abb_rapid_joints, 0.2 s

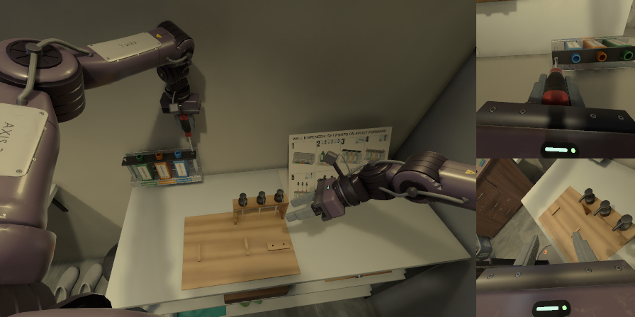R joints 103 45 -126 105 -23 33 -91, 447 -37 308, -16 73 -67, 91 -16 -38, 56. L joints 105 32 -121 51 -76 21 125, 642 350 346, 7 3 -100, -26 97 1, 29. Torso joints 920. Base. Head 16 47. Camera 134 22 810, 65 19 -73, 28 -96 0
T_ROB_R: MoveAbsJ [103.1,45.2,-125.8,105.0,-22.8,33.2,-90.9], vmax, fine, tool0;
T_ROB_R: g_MoveTo 55.7;
T_ROB_L: MoveAbsJ [105.2,31.6,-120.7,51.3,-76.5,20.9,124.7], vmax, fine, tool0;
T_ROB_L: g_MoveTo 28.8;
Set_torso [919.9];
Set_base [0.0,0.0,0.0];
Set_head [16.0,47.0];

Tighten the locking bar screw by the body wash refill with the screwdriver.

T_ROB_R: MoveAbsJ [103.0,45.1,-125.8,104.9,-22.8,33.3,-90.8], vmax, fine, tool0;
T_ROB_L: MoveAbsJ [107.0,30.9,-125.5,52.8,-73.9,24.1,97.8], vmax, fine, tool0;
T_ROB_L: g_MoveTo 0.0;
Set_base [-0.1,0.0,0.0];
